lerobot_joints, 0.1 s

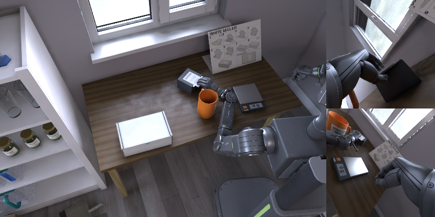R joints 103 69 -97 129 75 -46 29, 471 -153 223, 16 14 -98, 75 63 21, 0, tips 12 35 104, 18 43 105, 4 41 105, -10 43 102, -23 44 92. L joints 20 9 -21 83 -81 -68 85, 620 304 78, 57 67 -47, -31 -36 -88, 18, tips 13 -23 105, 18 -53 105, 3 -54 105, -10 -55 102, -23 -57 92. Torso joints 640. Base. Camera -376 564 1261, 57 -1 -82, -7 -100 -3
{"right_j1.pos": 103.3, "right_j2.pos": 68.6, "right_j3.pos": -97.4, "right_j4.pos": 129.1, "right_j5.pos": 75.2, "right_j6.pos": -45.6, "right_j7.pos": 29.2, "right_grip.pos": 0, "right_thumb_x.pos": 12.1, "right_thumb_y.pos": 35.2, "right_thumb_z.pos": 103.9, "right_index_x.pos": 17.8, "right_index_y.pos": 42.7, "right_index_z.pos": 105.5, "right_middle_x.pos": 3.7, "right_middle_y.pos": 41.3, "right_middle_z.pos": 105.0, "right_ring_x.pos": -10.1, "right_ring_y.pos": 42.6, "right_ring_z.pos": 102.3, "right_little_x.pos": -23.5, "right_little_y.pos": 44.1, "right_little_z.pos": 91.7, "left_j1.pos": 19.9, "left_j2.pos": 9.2, "left_j3.pos": -20.7, "left_j4.pos": 82.6, "left_j5.pos": -81.1, "left_j6.pos": -67.7, "left_j7.pos": 84.7, "left_grip.pos": 23, "left_thumb_x.pos": 12.8, "left_thumb_y.pos": -22.7, "left_thumb_z.pos": 104.7, "left_index_x.pos": 17.6, "left_index_y.pos": -53.5, "left_index_z.pos": 105.1, "left_middle_x.pos": 3.4, "left_middle_y.pos": -53.9, "left_middle_z.pos": 105.3, "left_ring_x.pos": -10.3, "left_ring_y.pos": -55.2, "left_ring_z.pos": 102.1, "left_little_x.pos": -23.2, "left_little_y.pos": -57.4, "left_little_z.pos": 92.0, "t1.pos": 640.1, "forward.pos": 0.0, "left.pos": 0.0, "turn_left.pos": 0.0}

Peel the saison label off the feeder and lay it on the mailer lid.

{"right_j1.pos": 103.3, "right_j2.pos": 68.6, "right_j3.pos": -97.4, "right_j4.pos": 129.1, "right_j5.pos": 75.2, "right_j6.pos": -45.6, "right_j7.pos": 29.2, "right_grip.pos": 0, "right_thumb_x.pos": 13.0, "right_thumb_y.pos": 38.7, "right_thumb_z.pos": 102.7, "right_index_x.pos": 17.3, "right_index_y.pos": 39.8, "right_index_z.pos": 104.4, "right_middle_x.pos": 3.4, "right_middle_y.pos": 40.2, "right_middle_z.pos": 104.3, "right_ring_x.pos": -10.1, "right_ring_y.pos": 43.3, "right_ring_z.pos": 102.3, "right_little_x.pos": -23.4, "right_little_y.pos": 44.3, "right_little_z.pos": 91.7, "left_j1.pos": 19.9, "left_j2.pos": 9.2, "left_j3.pos": -20.7, "left_j4.pos": 82.6, "left_j5.pos": -81.1, "left_j6.pos": -67.7, "left_j7.pos": 84.7, "left_grip.pos": 11, "left_thumb_x.pos": 12.8, "left_thumb_y.pos": -27.9, "left_thumb_z.pos": 104.7, "left_index_x.pos": 17.7, "left_index_y.pos": -49.8, "left_index_z.pos": 105.5, "left_middle_x.pos": 3.4, "left_middle_y.pos": -48.3, "left_middle_z.pos": 105.4, "left_ring_x.pos": -10.3, "left_ring_y.pos": -50.2, "left_ring_z.pos": 102.1, "left_little_x.pos": -23.2, "left_little_y.pos": -52.4, "left_little_z.pos": 92.0, "t1.pos": 640.1, "forward.pos": -0.1, "left.pos": 0.2, "turn_left.pos": 0.0}
